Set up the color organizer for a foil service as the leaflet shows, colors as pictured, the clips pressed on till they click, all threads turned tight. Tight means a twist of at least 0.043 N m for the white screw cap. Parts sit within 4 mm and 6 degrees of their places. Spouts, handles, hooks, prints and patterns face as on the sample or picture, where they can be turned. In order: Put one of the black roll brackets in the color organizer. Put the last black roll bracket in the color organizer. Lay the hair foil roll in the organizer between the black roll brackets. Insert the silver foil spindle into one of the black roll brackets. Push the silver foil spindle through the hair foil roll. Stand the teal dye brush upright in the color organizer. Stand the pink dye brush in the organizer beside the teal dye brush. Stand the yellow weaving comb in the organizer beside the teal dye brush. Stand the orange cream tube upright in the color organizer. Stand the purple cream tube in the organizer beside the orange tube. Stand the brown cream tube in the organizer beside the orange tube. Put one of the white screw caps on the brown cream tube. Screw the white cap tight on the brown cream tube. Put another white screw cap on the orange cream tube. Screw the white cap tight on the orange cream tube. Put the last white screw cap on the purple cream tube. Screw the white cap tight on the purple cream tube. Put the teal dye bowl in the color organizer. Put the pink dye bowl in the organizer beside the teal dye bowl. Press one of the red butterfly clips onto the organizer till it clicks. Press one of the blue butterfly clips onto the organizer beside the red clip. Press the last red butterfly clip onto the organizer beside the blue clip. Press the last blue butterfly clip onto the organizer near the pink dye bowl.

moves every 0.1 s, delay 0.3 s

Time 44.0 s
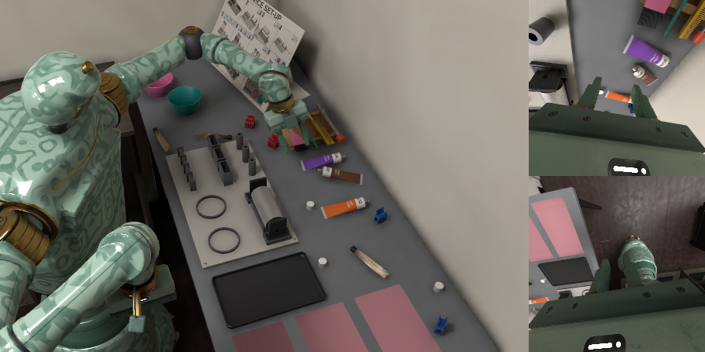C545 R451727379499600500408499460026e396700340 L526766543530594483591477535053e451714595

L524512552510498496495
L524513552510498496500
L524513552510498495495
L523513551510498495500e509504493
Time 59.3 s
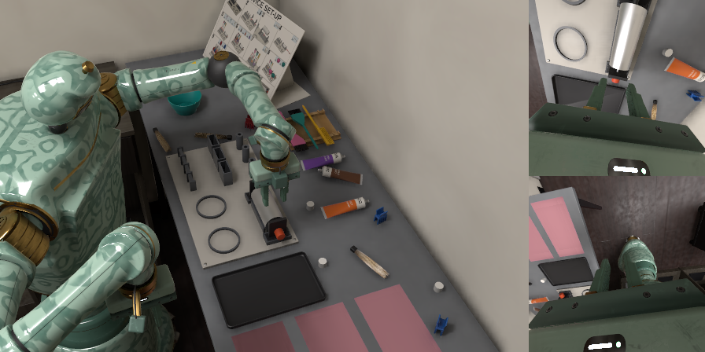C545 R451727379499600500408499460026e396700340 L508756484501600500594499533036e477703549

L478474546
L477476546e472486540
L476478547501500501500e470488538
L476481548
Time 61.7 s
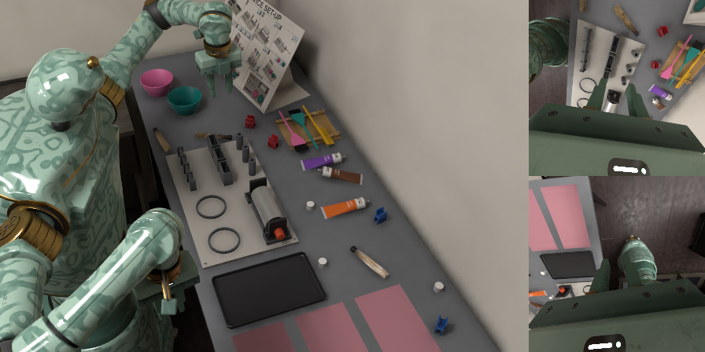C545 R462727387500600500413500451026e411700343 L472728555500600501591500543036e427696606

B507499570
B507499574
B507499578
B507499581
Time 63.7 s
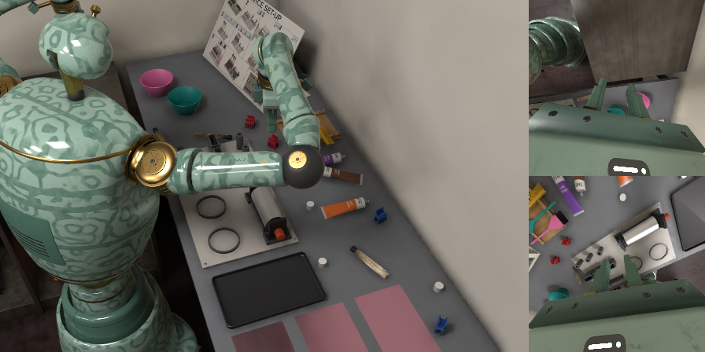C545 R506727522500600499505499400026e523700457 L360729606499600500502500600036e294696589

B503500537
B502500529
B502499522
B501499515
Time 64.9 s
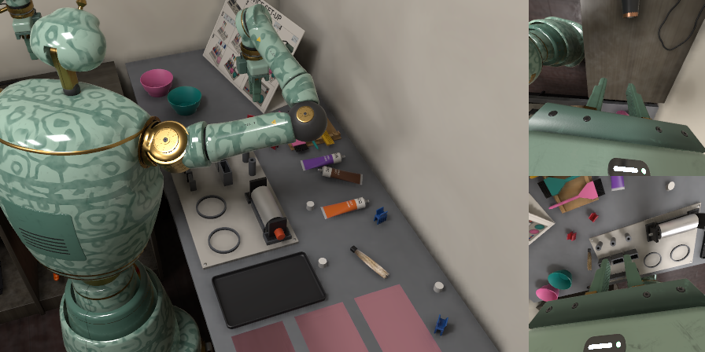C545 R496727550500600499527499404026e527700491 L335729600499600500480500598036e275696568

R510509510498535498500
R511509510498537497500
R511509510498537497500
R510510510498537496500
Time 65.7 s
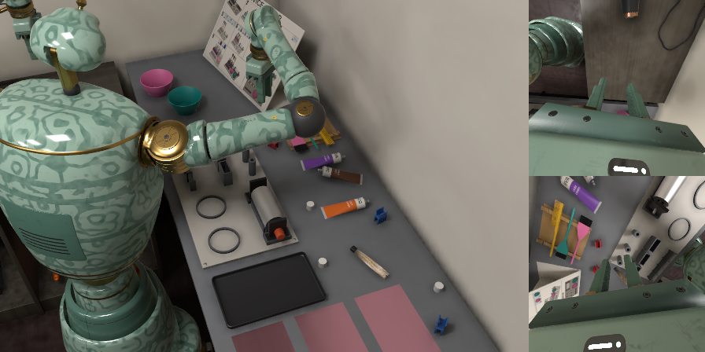C545 R503733557502600492446495416026e527702497 L335729600499600500480500598036e275696568

R510511510499537494500e498499509
R510511510499537494500e498500510
R511512510499537494500e498501510
R511513510499537493500e498503510
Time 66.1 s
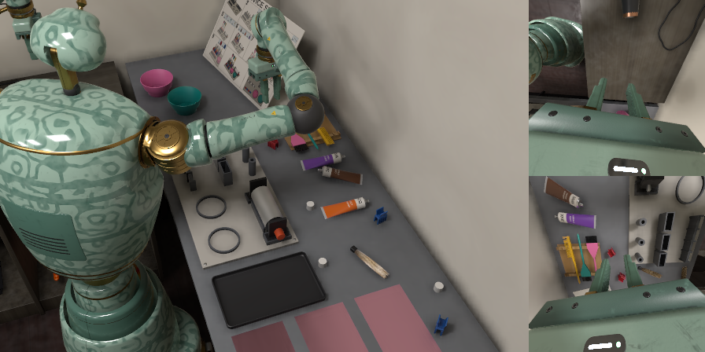C545 R508738562504599488410498456026e526703501 L335729600499600500480500598036e275696568

R511513510499537492500e498502510
R510513510499537492500e497501512
R511513510500537492500
R511514510500536491500
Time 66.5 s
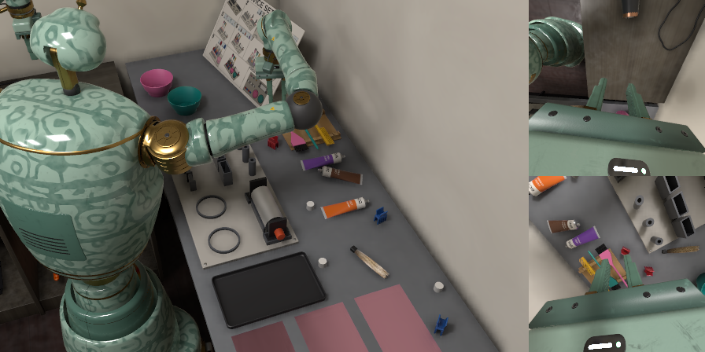C545 R512743566505598483400506507026e525703505 L335729600499600500480500598036e275696568

R511514509500536491500e497504512
R510514510500536491500
R510515510500536490500
R510516510500535489500e495505515
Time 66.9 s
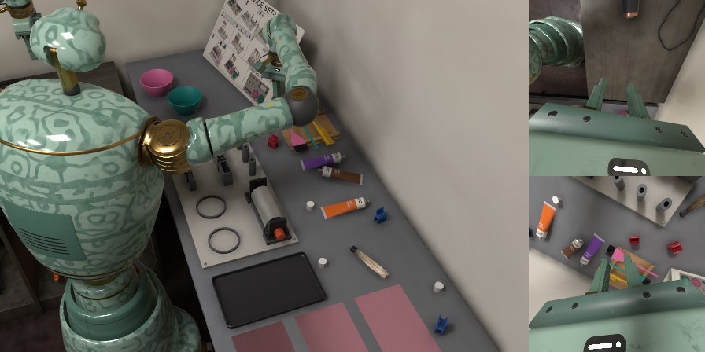C545 R517749571507597479419518556026e524705510 L335729600499600500480500598036e275696568

R511516510501535489500
R511516510501536489500
R511517510501536489500e494506515
R511517510501536488500
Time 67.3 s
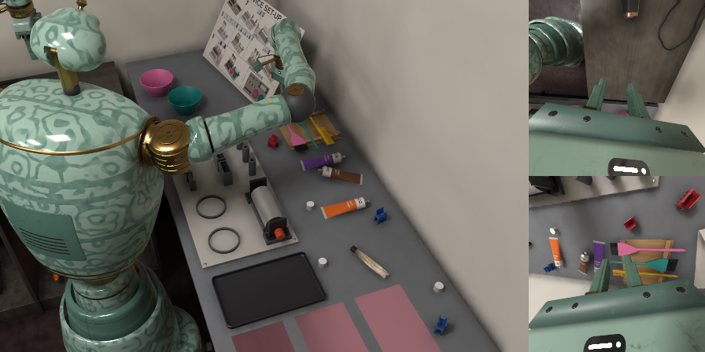C545 R521756575508596474461527588026e522707516 L335728600499600500480500598036e275696568

R511516510501535487500
R511517509501535487500e492509516
R511518510501535487500e490509517
R510518510502535486500
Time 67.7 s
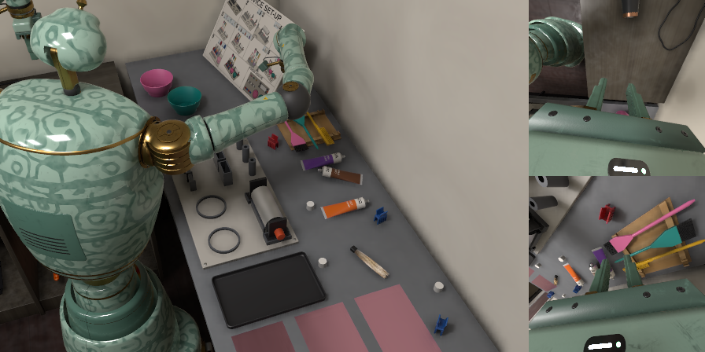C545 R525763580509595470514528595026e520710522 L335729600499600500480500598036e275696568

R510518510502534486500
R511518510502534486500e486510520
R511518510502534486500
R509515509502529487500
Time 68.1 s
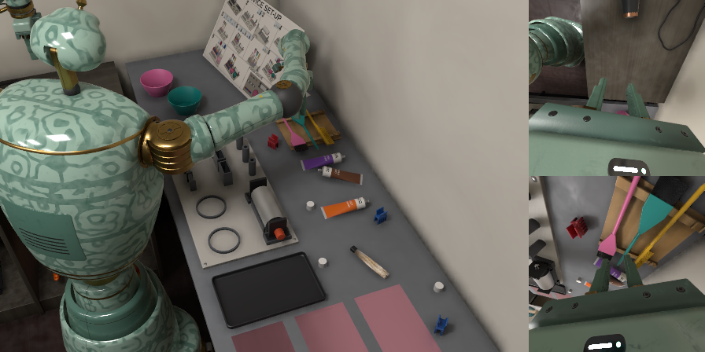C545 R530771584511593466563520575026e516714529 L335729600499600500480500598036e275696568

R507513507501522489500
R504507504501513494500
R501502501
hold
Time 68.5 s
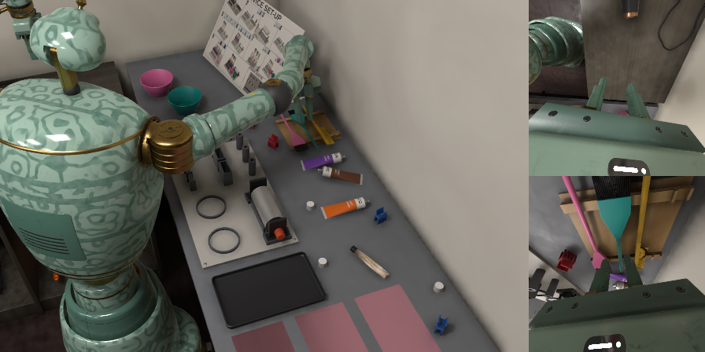C545 R534778588512592462592504540026e509719538 L335729600499600500480500598036e275696568

hold
R500508500500499499500
R500517500
R500521500
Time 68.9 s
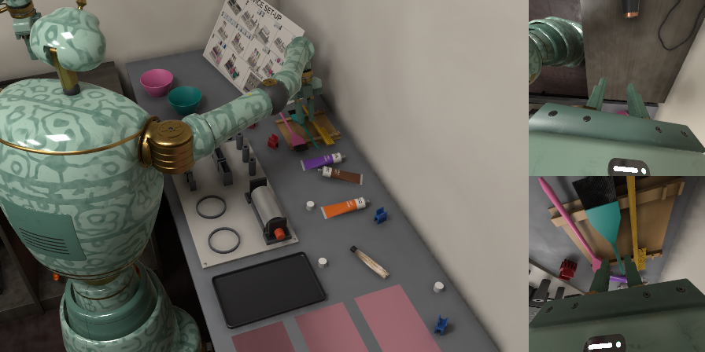C545 R534779589512592462595501533026e507721540 L335728600499600500480500598036e275696568

R500518500
R500511500
hold
hold
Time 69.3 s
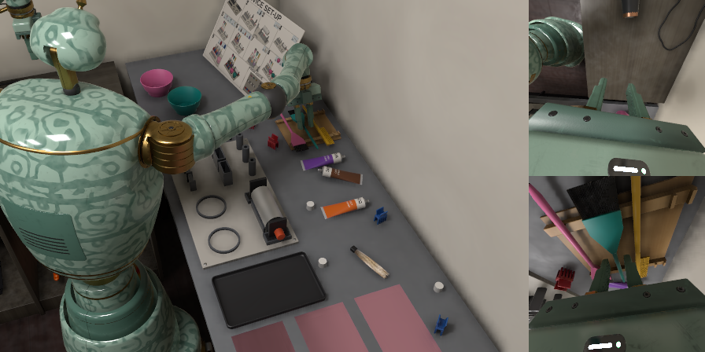C545 R534786589513592462594501533026e506724541 L335729600499600500480500598036e275696568

R500499499500500500475
hold
hold
hold
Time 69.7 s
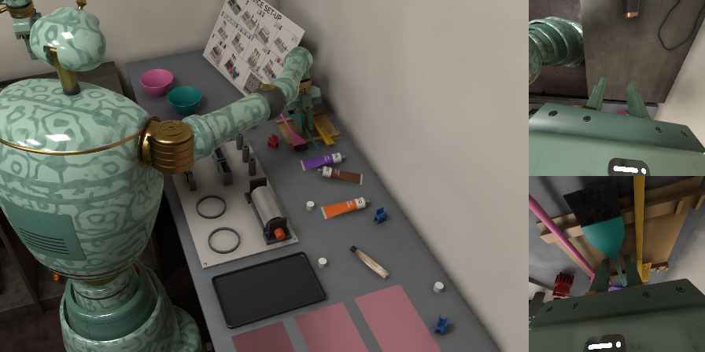C545 R534788589513592462594501533026e505726542 L335729600499600500480500598036e275696568

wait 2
R500478500
R500457500
R500445499
R499447499
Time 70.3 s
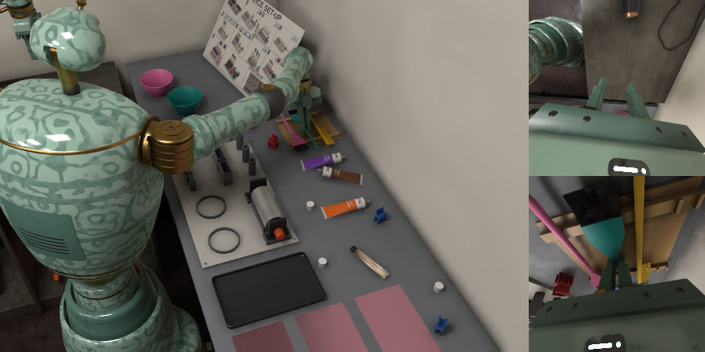C545 R534788589513591462594501533007e505726541 L335729600499600500480500598036e275696568

R500447500e497464500
R499451500e494465502
R499468499
R500488499
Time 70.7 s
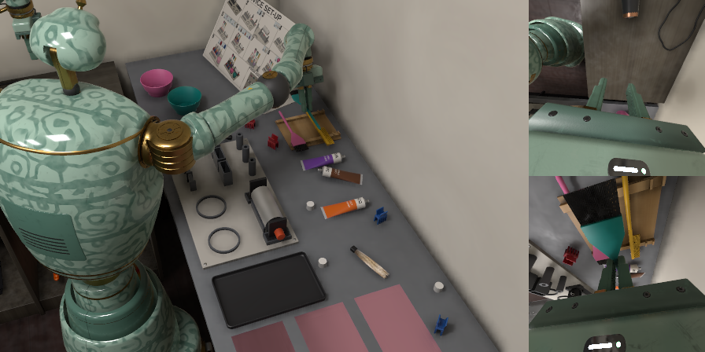C545 R535766589513592463594500534007e508714539 L335729600499600500480500598036e275696568

R501499499
hold
hold
B495497502
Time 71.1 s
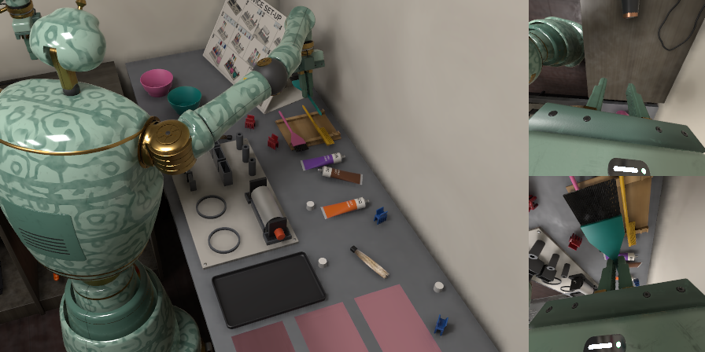C545 R534755589513592462594500533007e506704540 L335729600499600500480500598036e275696568

B486491505
B476483509
B468477513
B462473515
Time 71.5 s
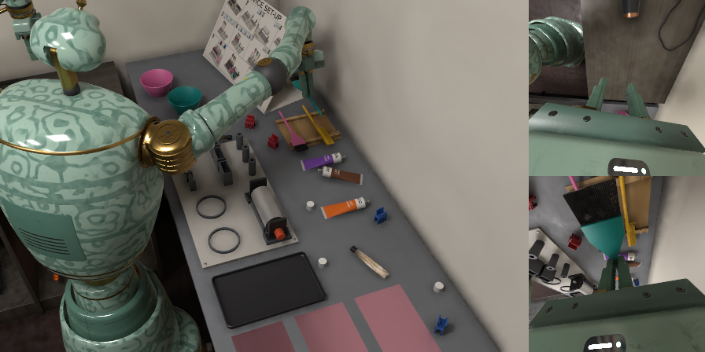C545 R534755589513591462594500534007e506704540 L335729599499600500480500598036e275696568

B457470517
B454467518
B454467518
B457469517
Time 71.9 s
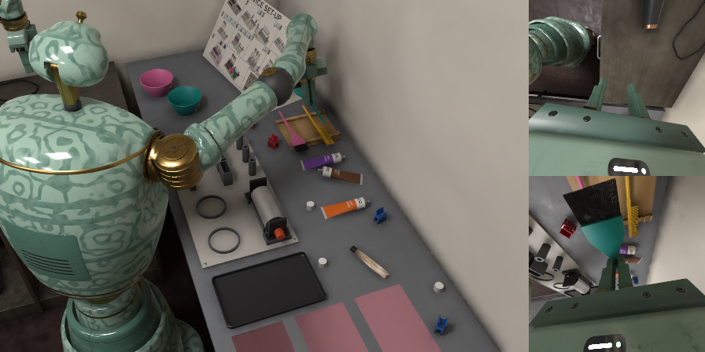C545 R536755578515592463593500537007e509704529 L336729581499600500476500597036e277696550

B461472516
B468478513
R499500501 B476484509
B486490505
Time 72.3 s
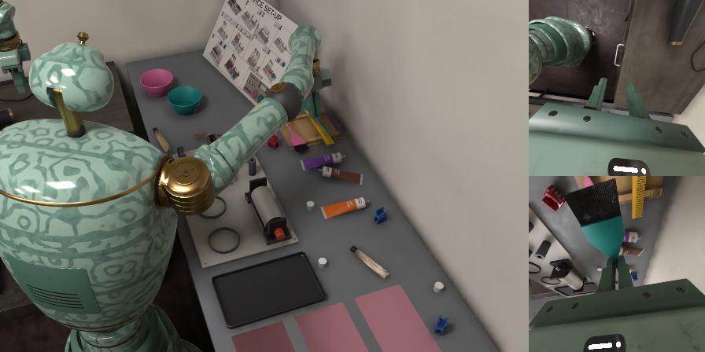C545 R539755563516592464591500542007e514704514 L339728556499600500471500596036e281696522

hold
hold
hold
hold
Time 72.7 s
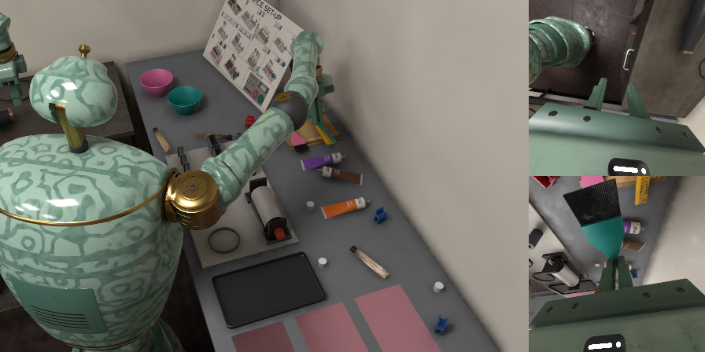C545 R540755556517592464590500544007e517704505 L340728544499600500469500595036e284696507

hold
hold
hold
hold
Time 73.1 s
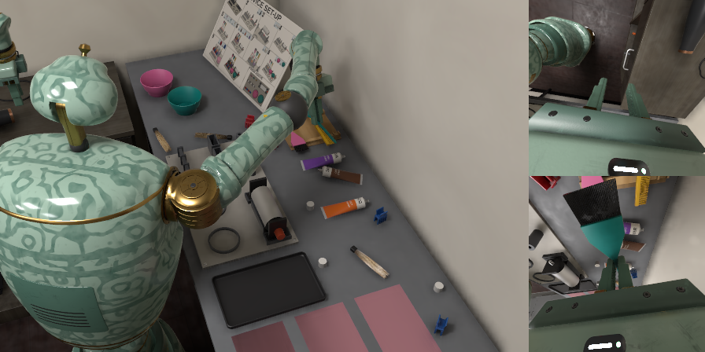C545 R540755557517592464590500544007e517704505 L340728545499600500469500595036e284696507

hold
R497498499499491501500
R493496499499481503500
R489494499498472504500
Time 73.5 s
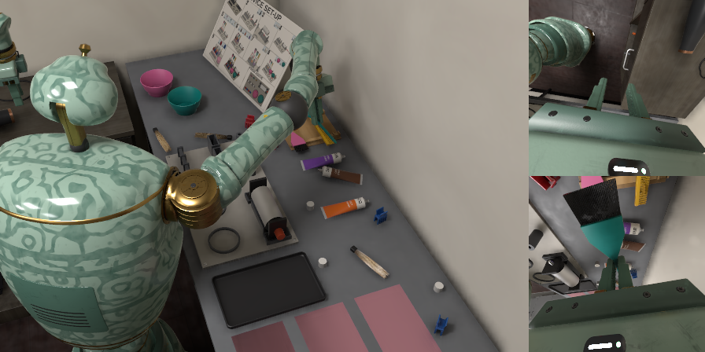C545 R540755557517592464590500544007e517704505 L340729545499600500469500595036e284696507

R487494498496468504500
R486494499495465504500
R486494499494465504500
R486493499493465503500
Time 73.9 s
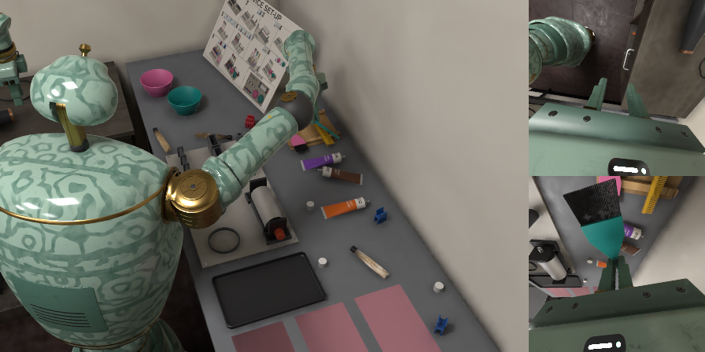C545 R537753557524592468573504568007e520702502 L340729545499600500469500595036e284696507

R486493498492465502500
R486494498491466501500
R486494499490466501500
R486495499489466500500
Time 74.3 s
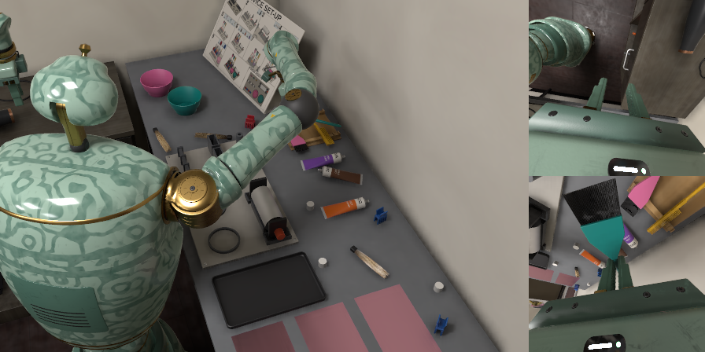C545 R531751556535590475530514594007e523698498 L340729545499600500469500595036e284696507

R486495499489466499500
R486495499488467499500
R486495499487468499500
R487496499486468497500
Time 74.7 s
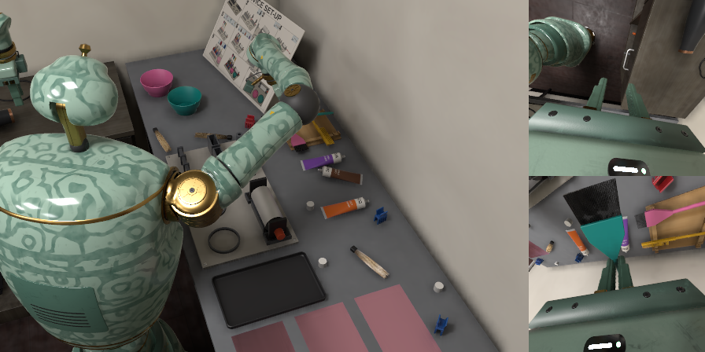C545 R525749556546587482482529594007e522693497 L340729545499600500469500595036e284696507

R487496499486468496500
R486496499485468496500
R486496499484469496500
R485497499483469495500
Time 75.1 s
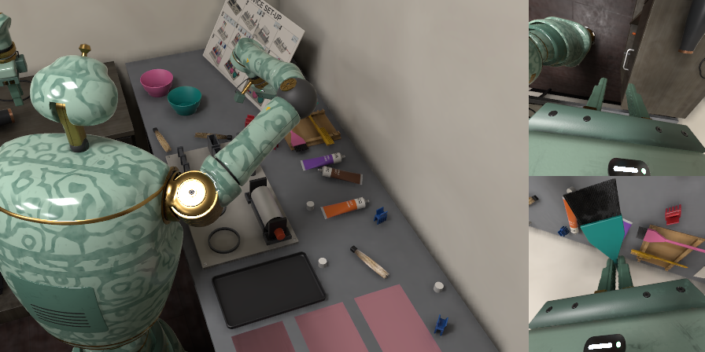C545 R520747556556583490444546569007e521689496 L340729545499600500469500595036e284696507

R485498499482470494500
R486498499482470493500
R486498499481471492500
R486498499481471491500
